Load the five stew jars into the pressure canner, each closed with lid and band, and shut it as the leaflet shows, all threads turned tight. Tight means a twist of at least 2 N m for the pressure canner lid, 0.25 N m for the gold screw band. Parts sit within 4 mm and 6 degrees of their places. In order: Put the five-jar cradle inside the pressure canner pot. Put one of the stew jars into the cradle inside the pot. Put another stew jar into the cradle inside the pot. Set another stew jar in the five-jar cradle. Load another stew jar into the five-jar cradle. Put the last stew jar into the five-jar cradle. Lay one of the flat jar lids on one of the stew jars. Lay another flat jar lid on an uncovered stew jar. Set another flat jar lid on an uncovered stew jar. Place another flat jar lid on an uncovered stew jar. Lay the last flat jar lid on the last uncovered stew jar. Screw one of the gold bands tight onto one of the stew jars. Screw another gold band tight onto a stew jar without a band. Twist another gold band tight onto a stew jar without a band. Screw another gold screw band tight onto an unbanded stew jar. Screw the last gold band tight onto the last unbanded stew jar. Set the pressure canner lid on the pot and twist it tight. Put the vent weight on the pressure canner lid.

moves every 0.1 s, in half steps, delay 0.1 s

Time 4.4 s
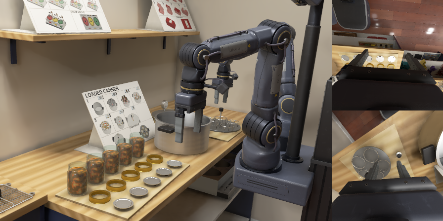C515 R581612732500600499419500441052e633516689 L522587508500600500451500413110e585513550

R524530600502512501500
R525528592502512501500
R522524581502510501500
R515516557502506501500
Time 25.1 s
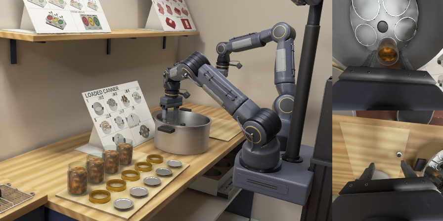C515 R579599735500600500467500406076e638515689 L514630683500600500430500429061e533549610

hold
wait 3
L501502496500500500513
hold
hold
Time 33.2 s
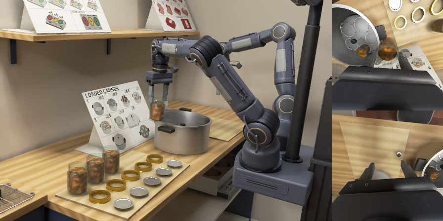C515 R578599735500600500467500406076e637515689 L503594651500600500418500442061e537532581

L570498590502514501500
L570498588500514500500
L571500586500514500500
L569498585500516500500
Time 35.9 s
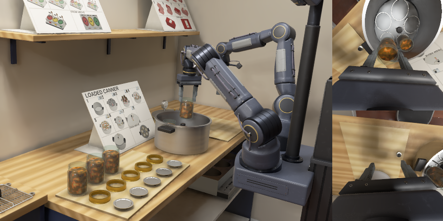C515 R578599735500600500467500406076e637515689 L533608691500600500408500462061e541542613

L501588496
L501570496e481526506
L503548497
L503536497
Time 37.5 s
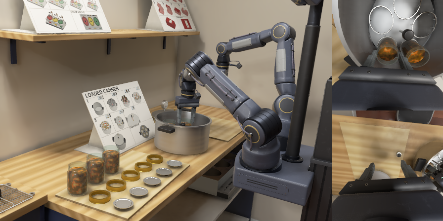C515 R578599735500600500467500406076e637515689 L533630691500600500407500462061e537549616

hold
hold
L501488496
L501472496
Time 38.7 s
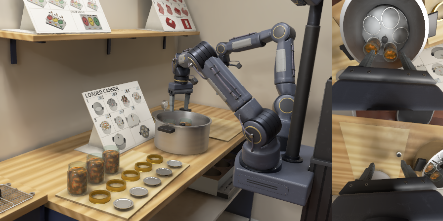C515 R578599735500600500467500406076e637516689 L519611671500600500422500437074e537536596

L438502406500462500500
L438504406500462500500
L434504405500460500500
L435504408500462500500e497494444
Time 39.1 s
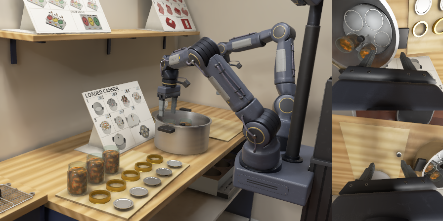C515 R578599735500600500467500406076e637516689 L506612651500600500443500418074e536533582

L437504408500466500500e496498446
L436504406500466500500
L436506406500468500500
L436510406497472501500
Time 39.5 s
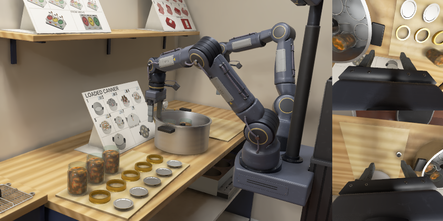C515 R578599735500600500467500406076e637516689 L492613632500600501465501406074e537532571

L435512408499474502500
L437514408500476500500
L439514409500480500500
L439516409500480500500
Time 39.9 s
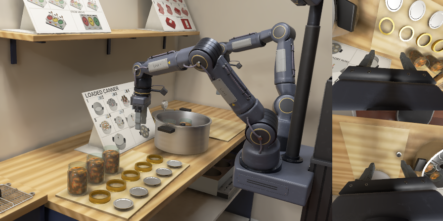C515 R578599735500600500467500406076e637516689 L479616613500600500482500402074e536533564

L438516406499480502500e480522470
L437516408499480502500
L440516413500480500500
L446514419500482500500
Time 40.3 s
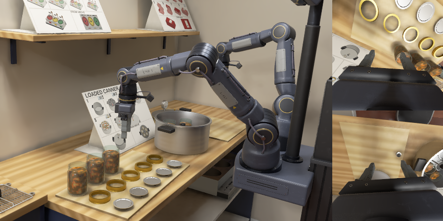C515 R578599735500600500467500406076e637515689 L465620594500600500496500400074e532538558

L459510438500486500500
L471506455499490502500
L482504471499494502500
L489502482
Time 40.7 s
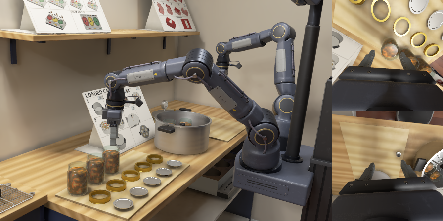C515 R578599735500600500467500406076e637515689 L458622584500600500504500400074e529542556

L494500487498498499500
hold
hold
hold
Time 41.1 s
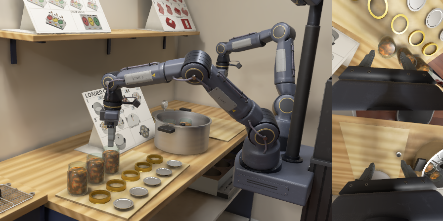C515 R578599735500600500467500406076e637515689 L457622582500600500505500400074e528542556

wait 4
L503498503
hold
hold
hold
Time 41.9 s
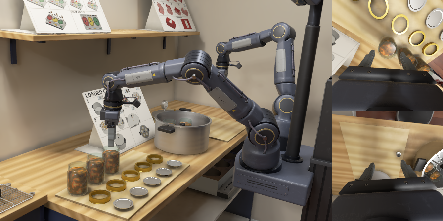C515 R578599735500600500467500406076e637515689 L457622583500600500505500400074e528542557

L503514499
L502528501
L502534501
L502530501
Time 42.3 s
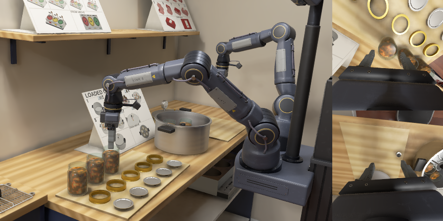C515 R578599735500600500467500406076e637515689 L457626583500600500505500400074e527544557

L504524501
L504516501
L502506501
hold
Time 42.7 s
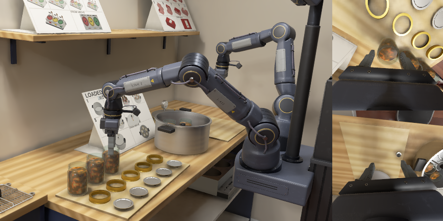C515 R578599735500600500467500406076e637515689 L458631583500600500505500400074e526545557

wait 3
L502498501502500501474
hold
L503498499
hold
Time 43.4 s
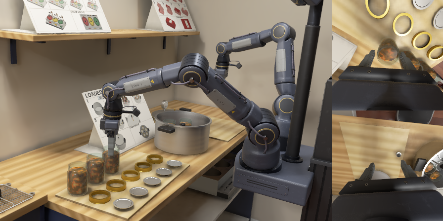C515 R578599735500600500467500406076e637515689 L457631583500600500505500400074e526545556

hold
hold
L502490501
L502472501
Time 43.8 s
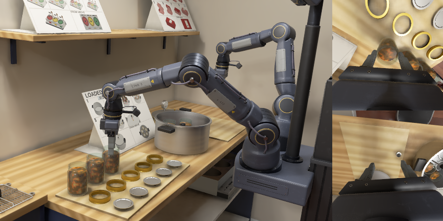C515 R578599735500600500467500406076e637515689 L458631583500600500505500400063e527545556

L502442501
L502410501
L505390504
L508384509e520476504
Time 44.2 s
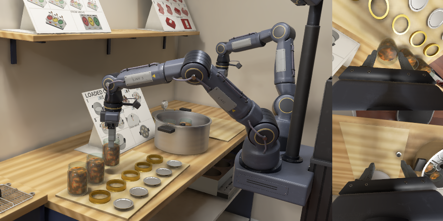C515 R578599735500600500467500406076e637515689 L457618583500600500505500400063e530540557

L520390523
L536406543
L552430567
L562458581
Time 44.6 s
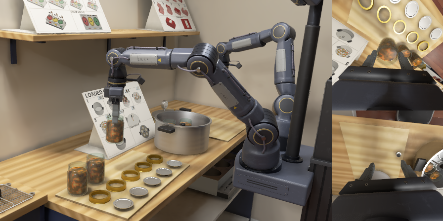C515 R578599735500600500467500406076e637515689 L463597590500600500505500400063e536533560

L566480587
L570492590500500500500
L572496591
L570498590
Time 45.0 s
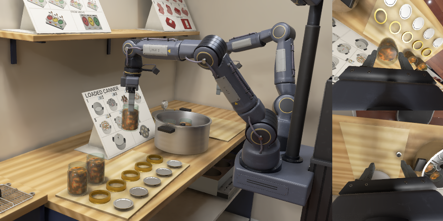C515 R578599735500600500467500406076e637515689 L476594608500600500505500400063e541528564

L571498592
L572500591e503496530
L570500590e500500532
L568498587
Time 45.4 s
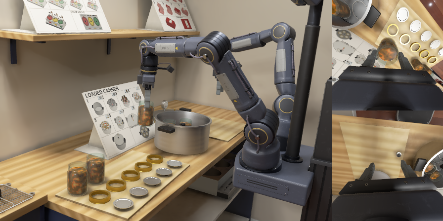C515 R578599735500600500467500406076e637516689 L491594628500600500505500400063e543527570

L572498591
L572498591
L566498587
L559498578
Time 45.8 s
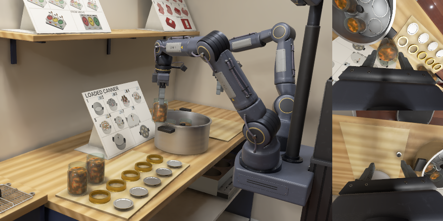C515 R578599735500600500467500406076e637516689 L506595649500600500505500400063e543527581

L549498562
L534498543
L523496526
L516498516
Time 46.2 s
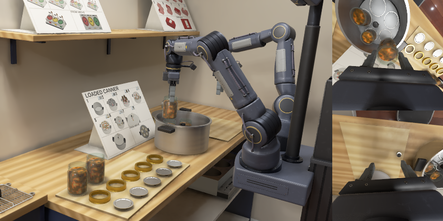C515 R578599735500600500467500406076e637516689 L514595659500600500505500400063e544528588

L510496508
hold
hold
hold
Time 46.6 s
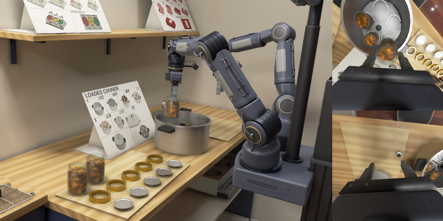C515 R578599735500600500467500406076e637516689 L515595661500600500505500400063e544528589

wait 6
L499514497
L499536497
L501566496e480516504
L501584498
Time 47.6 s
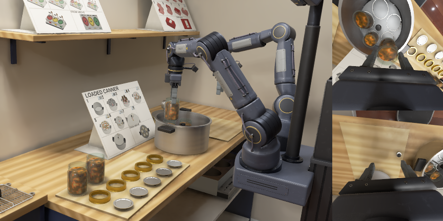C515 R578599735500600500467500406076e637516689 L515601661500600500505500400063e542529589

L503592499
L503586497
L503566497
L501550496
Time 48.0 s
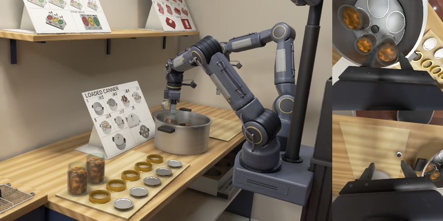C515 R578599735500600500467500406076e637516689 L515620661500600500505500400063e538534592

L501536498
L501532498
L499522497
L501514496
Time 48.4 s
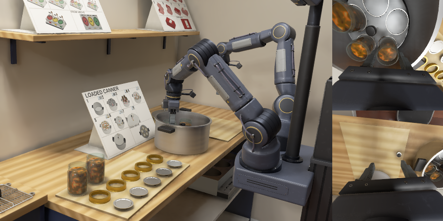C515 R578599735500600500467500406076e637516689 L515629661500600500505500400063e536536594

hold
hold
L501500498
hold
hold
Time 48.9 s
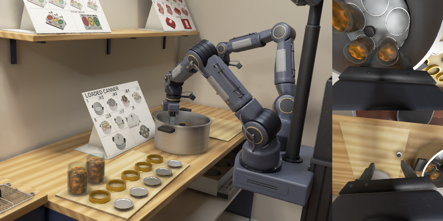C515 R578599735500600500467500406076e637516689 L515630661500600500505500400063e536536594

L501502498500500500511
hold
hold
hold
hold
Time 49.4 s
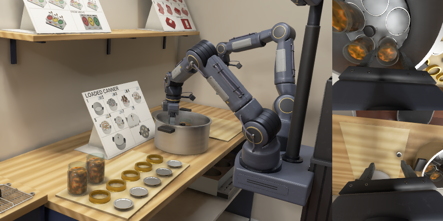C515 R578599735500600500467500406076e637516689 L515630661500600500505500400074e536536594

hold
L503488497
L501472496
L499446496
L495420490e512480477
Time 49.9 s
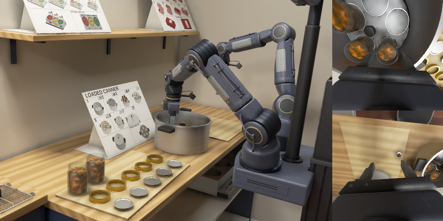C515 R578599735500600500467500406076e637516689 L515625661500600500505500400074e538534592

L483414469500504500500e510478461
L463436440500510500500e505482447
L447466418500514500500
L442492407498516499500
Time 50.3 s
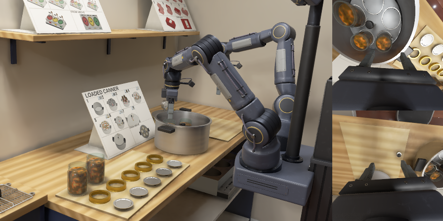C515 R578599735500600500467500406076e637515689 L508612650500600500499500400074e539530582

L437504402498516499500
L439508402500514500500
L440508405500512500500
L440508405500510500500
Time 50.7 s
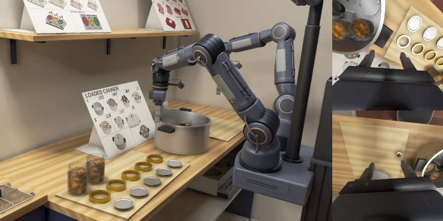C515 R578599735500600500467500406076e637515690 L497613633500600500490500401074e539529570

L439510404499510502500
L439510402499510502500e491512457
L440510405500508500500
L440512405500508500500
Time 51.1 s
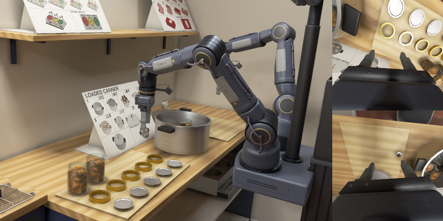C515 R578599735500600500467500406076e637515689 L484615613500600500482500402074e538531561

L440512407500508500500
L439512404497508501500
L440510405497508501500
L440510405500508500500
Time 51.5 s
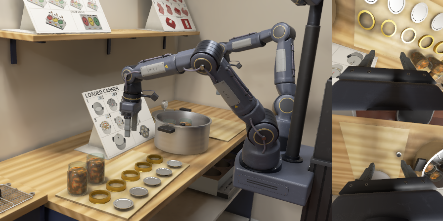C515 R578599735500600500467500406076e637515689 L470618593500600500476500403074e535536555

L439512404500508500500
L440512405499508502500
L445510411499508502500e472544476
L451508419499506502500e471544478
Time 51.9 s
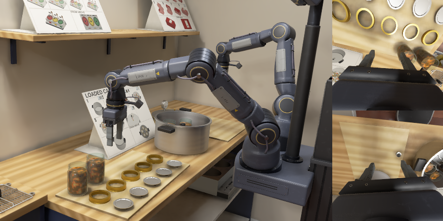C515 R578599735500600500467500406076e637516689 L458620573500600500470500404074e530543550

L458508434500506500500
L471504453
L482504471
L489500482499502502500
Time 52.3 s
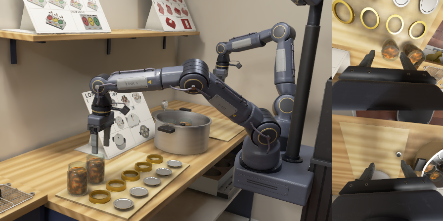C515 R578599735500600500467500406076e637515689 L449622560501600501467501406074e525550548

L495500488
hold
hold
hold
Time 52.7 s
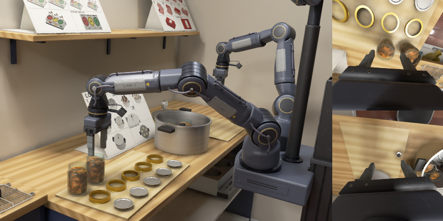C515 R578599735500600500467500406076e637515689 L448622558500600500466500406074e525551548

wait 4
L503496503
hold
hold
hold
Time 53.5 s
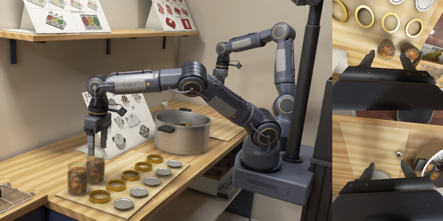C515 R578599735500600500467500406076e637515689 L448622559500600500466500406074e525551548

L495510509
L491524516
L493534515
L500532506
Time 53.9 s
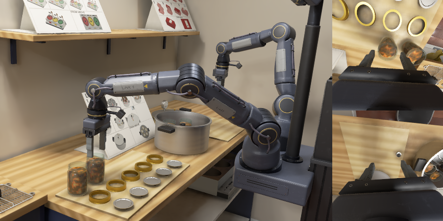C515 R578599735500600500467500406076e637515689 L446627561500600500466500406074e523553549

L502526501
L503518499
L503508499
hold
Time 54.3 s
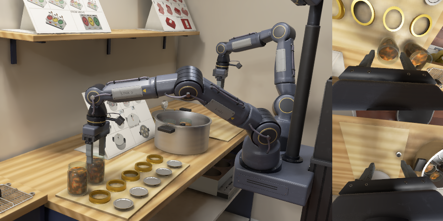C515 R578599735500600500467500406076e637515689 L447631561500600500466500406074e522555549

hold
hold
hold
L502498501500500500474
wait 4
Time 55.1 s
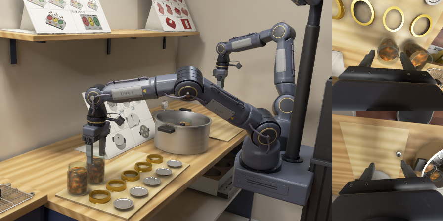C515 R578599735500600500467500406076e637515689 L446631561500600500466500406063e522555549

hold
L504488501
L504472501
L502444501
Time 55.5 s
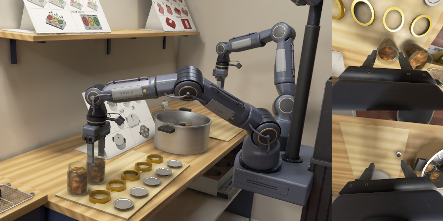C515 R578599735500600500467500406076e637515689 L447629561500600500466500406062e523554549

L502414501
L505394504
L508386507
L521394519
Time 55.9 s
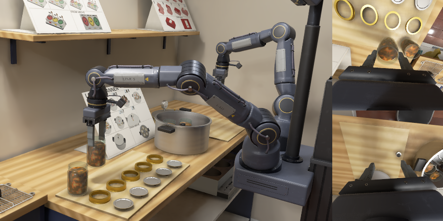C515 R578599735500600500467500406076e637515689 L447610562500600500466500406062e525549552

L536404537499502502500
L553424557500504500500
L567452572500504500500e544450502
L573476580500506500500
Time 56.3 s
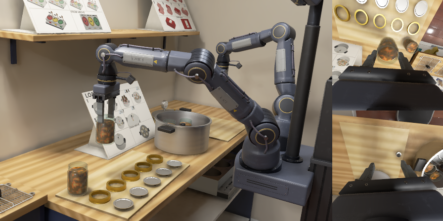C515 R578599735500600500467500406076e637516689 L457595572500600500464500407062e533538553

L577490582500506500500
L577496582500506500500
L577498582
L577496586501504498500
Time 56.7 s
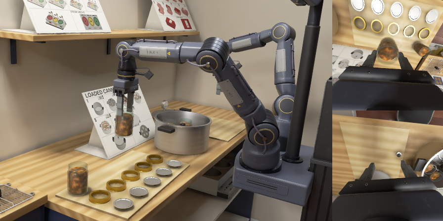C515 R578599735500600500467500406076e637516689 L472594590499600499461499408062e543529554

L577496582501506498500
L577498582
L575498581502506501500
L575496581502506501500
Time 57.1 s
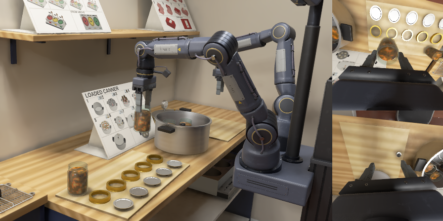C515 R578599735500600500467500406076e637516689 L488594607500600500457500410062e548525557

L578496582500506500500e503492518
L578496584500506500500
L576498584501506498500
L576498584
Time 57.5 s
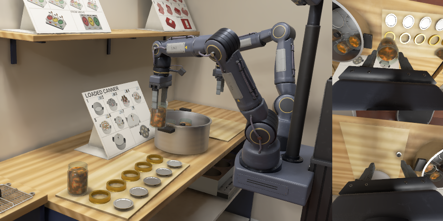C515 R578599735500600500467500406076e637515690 L504594625500600500454500411062e548523562

L577498580500504500500
L578498582500506500500
L575498579500506500500
L573498578502506501500
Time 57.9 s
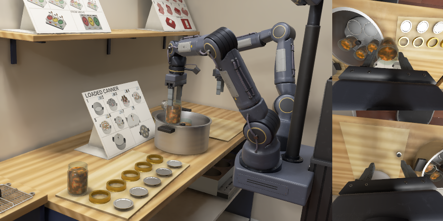C515 R578599735500600500467500406076e637515689 L519595642500600499451499413062e547523571

L577498582502506501500
L577498582501506498500
L575498581e493516567
L571498578500504500500e495516568
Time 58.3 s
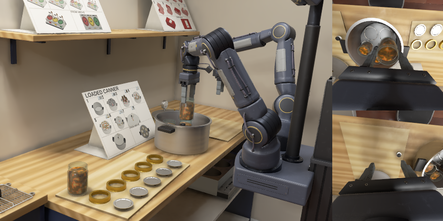C515 R578599735500600500467500406076e637515689 L535595660500600499447500415062e546525584

L562498567502504501500
L554496553502504501500
L536496537
L524498523500502500500
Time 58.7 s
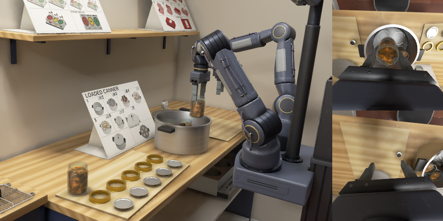C515 R578599735500600500467500406076e637515689 L546595672500600500445499416062e548527595

L515498513
L510496508
hold
hold
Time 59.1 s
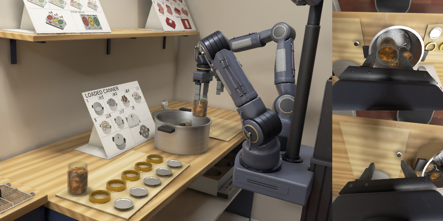C515 R578599735500600500467500406076e637515689 L548595675500600499445499417062e548527597

hold
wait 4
L500498494
hold
L499496496
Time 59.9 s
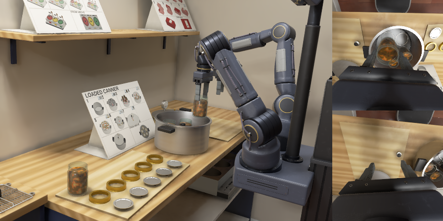C515 R578599735500600500467500406076e637515689 L548596674500600500445500417062e548527597

hold
hold
L501514496
L499534497
